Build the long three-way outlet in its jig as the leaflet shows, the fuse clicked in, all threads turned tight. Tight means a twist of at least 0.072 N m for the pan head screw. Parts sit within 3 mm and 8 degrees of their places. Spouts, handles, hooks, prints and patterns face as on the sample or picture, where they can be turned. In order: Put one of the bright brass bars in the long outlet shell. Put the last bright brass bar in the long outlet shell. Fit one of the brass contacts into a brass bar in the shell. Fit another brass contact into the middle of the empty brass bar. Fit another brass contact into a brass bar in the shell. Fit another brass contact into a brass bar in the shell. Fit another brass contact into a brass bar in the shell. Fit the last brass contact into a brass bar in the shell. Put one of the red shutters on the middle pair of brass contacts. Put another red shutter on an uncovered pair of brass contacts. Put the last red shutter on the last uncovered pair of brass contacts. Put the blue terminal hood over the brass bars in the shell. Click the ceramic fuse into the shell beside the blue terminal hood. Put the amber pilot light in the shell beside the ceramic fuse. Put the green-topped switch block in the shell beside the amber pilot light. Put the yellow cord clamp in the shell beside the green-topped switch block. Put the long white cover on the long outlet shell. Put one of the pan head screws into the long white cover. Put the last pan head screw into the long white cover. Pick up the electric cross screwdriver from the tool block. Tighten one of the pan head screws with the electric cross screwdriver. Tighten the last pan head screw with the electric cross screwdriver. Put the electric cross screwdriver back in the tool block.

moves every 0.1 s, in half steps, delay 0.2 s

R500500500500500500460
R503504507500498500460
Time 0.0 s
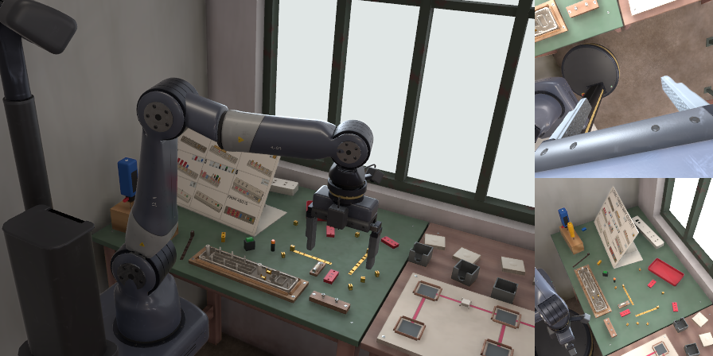C527 R541652461500600500588500452110e459587483

R506508519500496500460
R513520538500492500460
R521532561500486500460
R529544581500476500460
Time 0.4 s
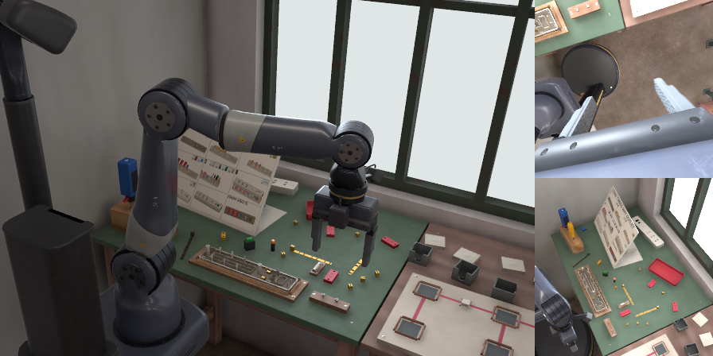C527 R542653464500600500589500454086e459587483

R536550596500468500460
R537554601500464500466
R539556602501462498500
R537556601501458498500
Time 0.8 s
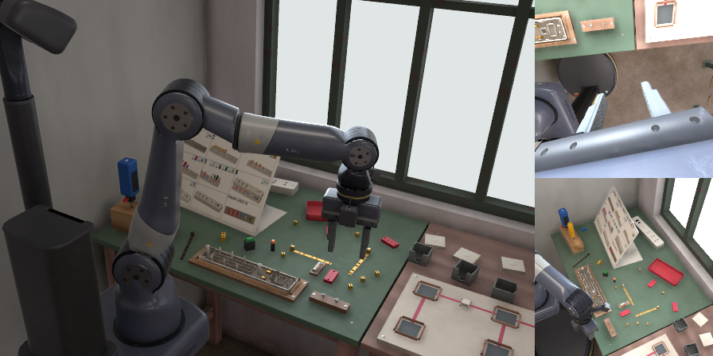C527 R548663482499600500596501472050e464588486

R537554601501454498500
R539554602500452500500
R539554602500452500500
R540556603503450499500
